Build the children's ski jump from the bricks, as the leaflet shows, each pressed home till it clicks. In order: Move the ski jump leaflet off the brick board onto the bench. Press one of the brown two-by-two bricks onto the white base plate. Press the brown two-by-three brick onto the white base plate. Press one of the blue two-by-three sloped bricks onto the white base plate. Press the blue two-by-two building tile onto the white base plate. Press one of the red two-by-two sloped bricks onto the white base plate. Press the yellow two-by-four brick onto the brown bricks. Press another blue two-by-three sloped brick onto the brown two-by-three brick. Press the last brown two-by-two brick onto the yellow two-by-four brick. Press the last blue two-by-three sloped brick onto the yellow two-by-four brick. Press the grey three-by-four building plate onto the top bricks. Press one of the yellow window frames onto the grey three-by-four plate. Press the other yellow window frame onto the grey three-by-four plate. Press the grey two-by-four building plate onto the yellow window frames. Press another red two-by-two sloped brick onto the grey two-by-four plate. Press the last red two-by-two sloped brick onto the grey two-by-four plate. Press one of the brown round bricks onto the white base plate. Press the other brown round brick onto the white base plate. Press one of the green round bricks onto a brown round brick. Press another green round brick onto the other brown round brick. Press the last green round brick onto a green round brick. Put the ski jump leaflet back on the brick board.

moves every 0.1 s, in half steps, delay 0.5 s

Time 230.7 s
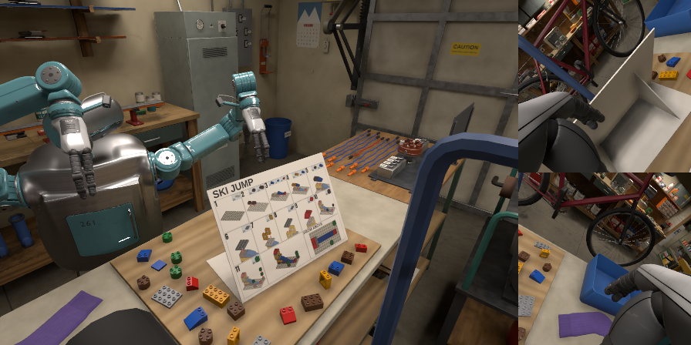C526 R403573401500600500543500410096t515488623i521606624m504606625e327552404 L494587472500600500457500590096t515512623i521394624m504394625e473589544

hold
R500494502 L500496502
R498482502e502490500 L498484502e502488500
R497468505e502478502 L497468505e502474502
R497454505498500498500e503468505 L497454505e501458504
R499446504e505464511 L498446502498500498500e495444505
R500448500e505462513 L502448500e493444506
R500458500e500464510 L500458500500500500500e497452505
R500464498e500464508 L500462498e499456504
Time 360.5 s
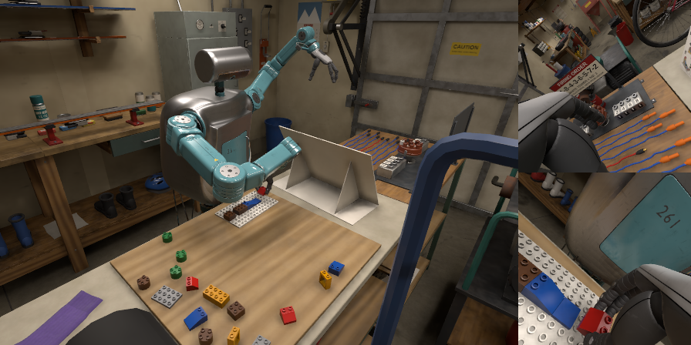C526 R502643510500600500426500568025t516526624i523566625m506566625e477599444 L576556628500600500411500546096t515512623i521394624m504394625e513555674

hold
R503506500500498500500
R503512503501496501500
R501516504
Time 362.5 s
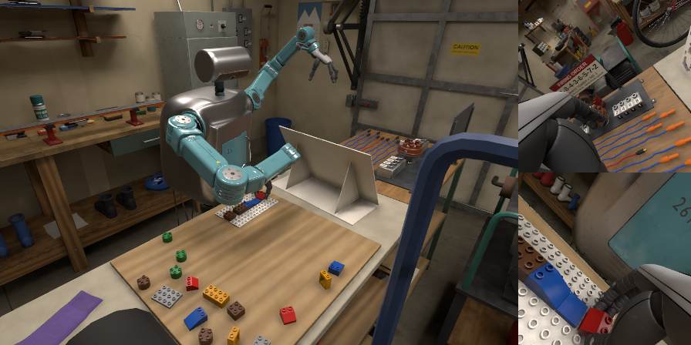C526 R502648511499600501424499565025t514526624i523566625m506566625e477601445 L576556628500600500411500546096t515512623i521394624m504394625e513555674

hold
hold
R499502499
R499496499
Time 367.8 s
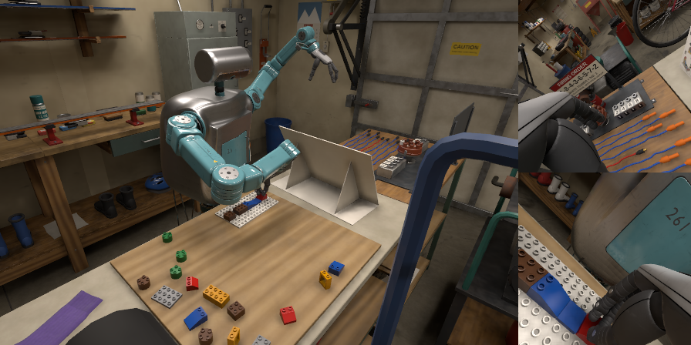C526 R501645508500600500425500567000t515536625i524552626m506549624e475599443 L576556628500600500411500546096t515512623i521394624m504394625e513555674

Rt501511497i499497500m500499501
hold
R503518500t501513496i499497499m500498501
R503530500
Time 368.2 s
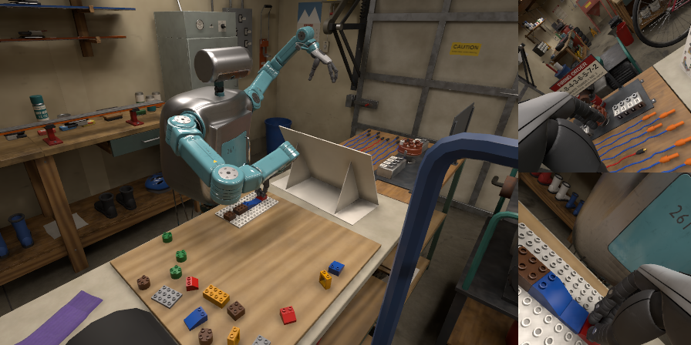C526 R501646508500600501425500566000t515535625i523548624m506548622e475600443 L576556628500600500411501546096t515512623i521394624m504394625e513555674

R504534499t501515495i500498499m499497500
Rt501517494
R507532499
Rt502518494i499498499m500498501
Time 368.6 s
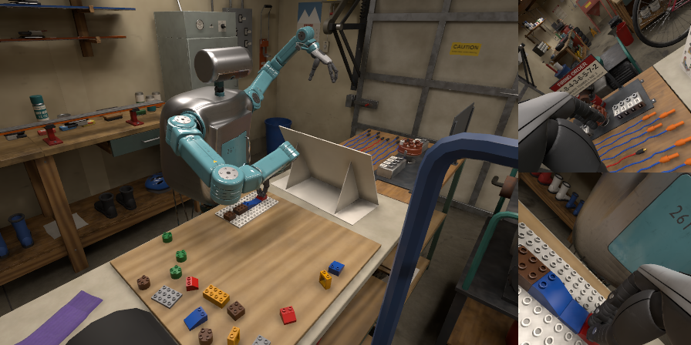C526 R501646508500600501425500566000t515535625i522545624m506548622e475600443 L576556628500600500411501546096t515512623i521394624m504394625e513555674

Rt502519493i499497499m500497501
R506528500
R506514500t502521492i499496498m500496500
R506496500
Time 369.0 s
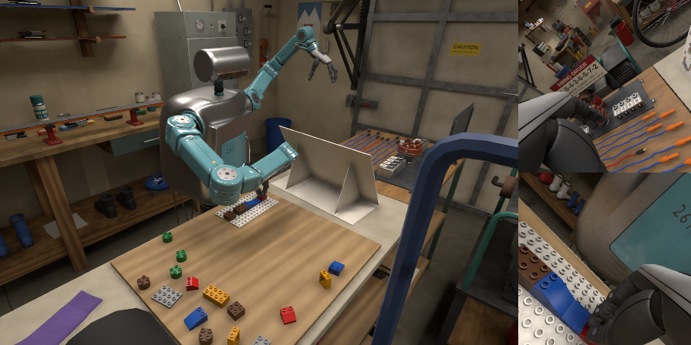C526 R500646508501600501425500566000t515535625i523545624m506547621e475600442 L575556628501600500411501546096t515512623i521394624m504394625e513555674

R506486500t502523491i498496497m499495499
R503480500t502519492i499497498m499495498
R497464494500502500500t501510496i500503500m500500499
R495450483500506500500t501491500i501512502m501516502
R489452453500516500500t500478502i501524502m501522503
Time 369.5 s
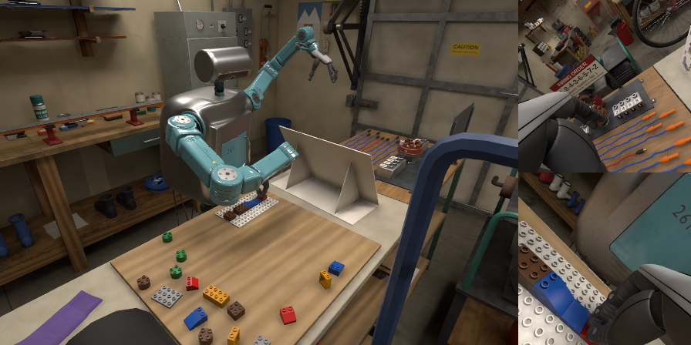C526 R501646508501600500425500566000t515536624i523545624m507548622e475600442 L576556628500600500411500546096t515512623i521394624m504394625e513555674

R482462424500526500500t500477502i501521501m500521501e428470449
R476476406499532501500i500516499m499516500e406474445
R474486398499536501500i500509499m499509500e396480452
R473494394501536501500e391484462
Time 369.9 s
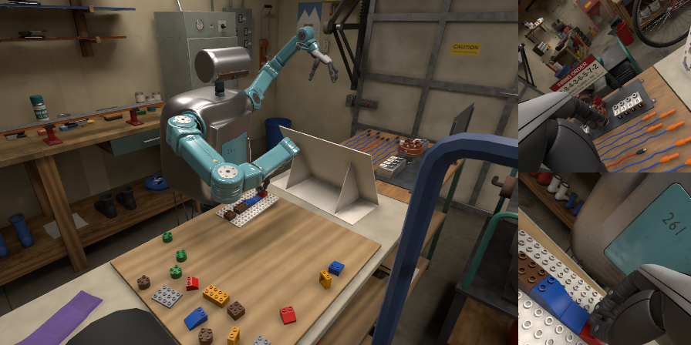C526 R501637506500600500428500569002t515538623i524554625m507556624e474597441 L576556628500600500411500546096t515512623i521394624m504394625e513555674

R473496394500536500500
R473496394499536501500
R475498396499536501500
R476498394500536500500
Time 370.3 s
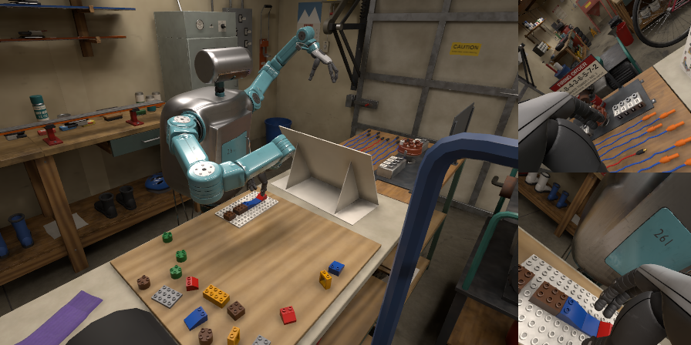C526 R496633488500600500444500583041t515518624i524574625m507575625e456591430 L576556628500600500411501546096t515512623i521394624m504394625e513555674

R473498394500536500500
R473496394499536501500
R475498396499536501500
R475498396497536500500
